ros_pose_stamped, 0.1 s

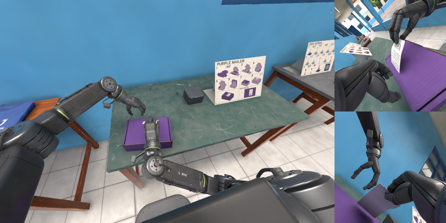R 458 -31 943, 83 -18 -53, 53 -6 85, 0, tips 13 37 104, 17 45 105, 4 45 105, -10 44 102, -24 42 92. L 564 29 914, 0 0 -100, 22 98 0, 43, tips 12 -12 105, 18 -67 105, 3 -68 105, -11 -68 102, -23 -70 92. Base. Camera 130 -21 1374, 65 -19 -74, -27 -96 0
right_pose: {position: {x: 0.4578, y: -0.0311, z: 0.9429}, orientation: {x: 0.665, y: 0.567, z: 0.295, w: 0.387}}
right_gripper: {position: 0.0000}
right_thumb: {thumb_x: 0.0130, thumb_y: 0.0367, thumb_z: 0.1036}
right_index: {index_x: 0.0173, index_y: 0.0453, index_z: 0.1051}
right_middle: {middle_x: 0.0037, middle_y: 0.0454, middle_z: 0.1049}
right_ring: {ring_x: -0.0105, ring_y: 0.0438, ring_z: 0.1015}
right_little: {little_x: -0.0236, little_y: 0.0424, little_z: 0.0921}
left_pose: {position: {x: 0.5635, y: 0.0286, z: 0.9138}, orientation: {x: -0.109, y: -0.994, z: 0.001, w: 0.001}}
left_gripper: {position: 0.0432}
left_thumb: {thumb_x: 0.0123, thumb_y: -0.0116, thumb_z: 0.1048}
left_index: {index_x: 0.0180, index_y: -0.0673, index_z: 0.1054}
left_middle: {middle_x: 0.0031, middle_y: -0.0676, middle_z: 0.1055}
left_ring: {ring_x: -0.0109, ring_y: -0.0679, ring_z: 0.1023}
left_little: {little_x: -0.0228, little_y: -0.0696, little_z: 0.0920}
base: {forward: 0.0000, left: 0.0000, turn_left: 0.000}

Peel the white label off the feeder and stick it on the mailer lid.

right_pose: {position: {x: 0.4531, y: -0.0292, z: 0.9287}, orientation: {x: 0.663, y: 0.558, z: 0.302, w: 0.396}}
right_gripper: {position: 0.0006}
right_thumb: {thumb_x: 0.0132, thumb_y: 0.0447, thumb_z: 0.1006}
right_index: {index_x: 0.0169, index_y: 0.0376, index_z: 0.1021}
right_middle: {middle_x: 0.0032, middle_y: 0.0419, middle_z: 0.1033}
right_ring: {ring_x: -0.0105, ring_y: 0.0432, ring_z: 0.1007}
left_pose: {position: {x: 0.5637, y: 0.0285, z: 0.9137}, orientation: {x: -0.109, y: -0.994, z: 0.001, w: 0.001}}
left_gripper: {position: 0.0435}
left_thumb: {thumb_x: 0.0124, thumb_y: -0.0114, thumb_z: 0.1048}
left_index: {index_x: 0.0180, index_y: -0.0674, index_z: 0.1054}
left_middle: {middle_x: 0.0032, middle_y: -0.0681, middle_z: 0.1054}
left_ring: {ring_x: -0.0108, ring_y: -0.0681, ring_z: 0.1023}
left_little: {little_x: -0.0228, little_y: -0.0689, little_z: 0.0920}
base: {forward: 0.0001, left: -0.0001, turn_left: 0.000}
